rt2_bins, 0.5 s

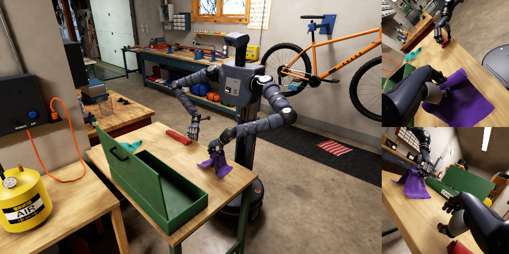R 381 -101 68, 41 44 -80, 70 41 59, 35, tips 14 21 124, 21 72 125, 4 72 125, -13 73 122, -27 75 109. L 460 173 106, 0 0 -100, 0 100 0, 3, tips 17 -44 122, 21 -62 125, 4 -61 124, -13 -58 122, -28 -59 109. Base. Camera 1371 953 926, -59 -66 -46, -74 68 -2

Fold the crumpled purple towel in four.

0 128 128 128 128 128 128 160 128 128 128 128 128 128 128 128 128 128 128 128 128 128 128 128 114 158 126 128 128 255 127 127 128 128 128 128 128 128 128 128 128 128 128 129 128 128 128 128
